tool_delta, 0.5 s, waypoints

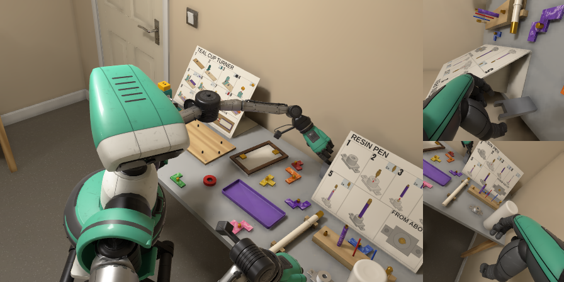R 182 759 476, 1 100 0, 81 0 58, 56, tips 15 11 124, 23 82 125, 6 82 125, -10 40 66, -21 39 60. L 498 947 1171, 60 77 21, -33 0 94, 38, tips 15 -10 124, 15 -83 125, 6 -44 74, -10 -40 66, -22 -39 59. Base. Camera 1068, 4 61 79, 100 -6 0

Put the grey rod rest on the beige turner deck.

R500500500500500500501t500500500i500500500m500500500r500500500l500500500 L497499541500499501501t500500500i500500500m500500500r500500500l500500500 B500500500
